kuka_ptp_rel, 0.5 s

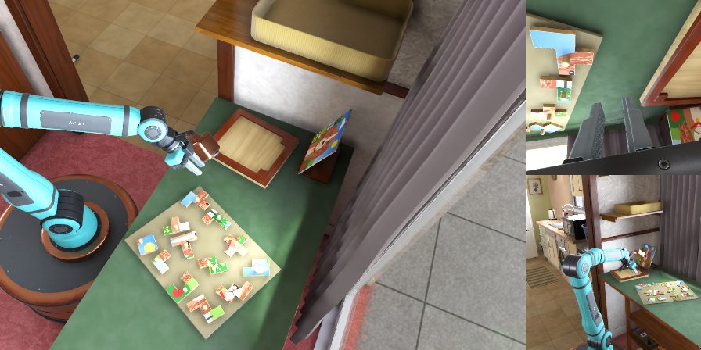R joints -16 -18 124 -17 42 31, 568 103 127, 58 -4 -82, 7 100 1, 22. Camera 783 -594 1239, 0 54 -84, 99 13 8

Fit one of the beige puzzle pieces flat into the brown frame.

PTP_REL {A1 11.32, A2 3.78, A3 4.81, A4 -3.52, A5 -20.26, A6 -2.75}
